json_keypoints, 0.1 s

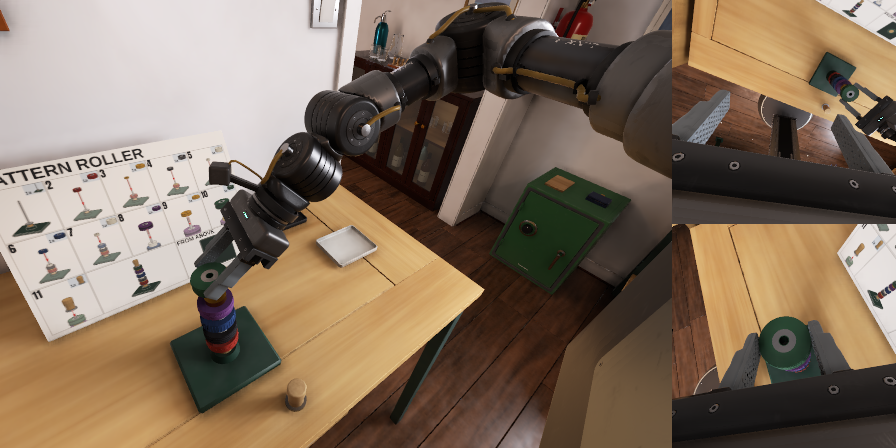R 520 -65 217, 24 66 -71, 94 -34 0, 51. L 571 159 513, 0 0 -100, 0 -100 0, 110. Camera 205 89 582, 45 -64 -62, -76 -64 11
{"right": {"points": [491.1, -144.3, 301.6, 486.5, -52.5, 216.7, 553.5, -76.9, 216.6]}, "left": {"points": [571.1, 158.6, 633.0, 570.9, 93.5, 513.0, 570.8, 223.5, 513.0]}}

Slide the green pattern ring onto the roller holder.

{"right": {"points": [491.1, -144.4, 295.4, 491.0, -54.1, 210.5, 549.1, -75.3, 210.4]}, "left": {"points": [571.0, 158.0, 633.1, 570.9, 93.0, 513.1, 570.7, 223.0, 513.1]}}
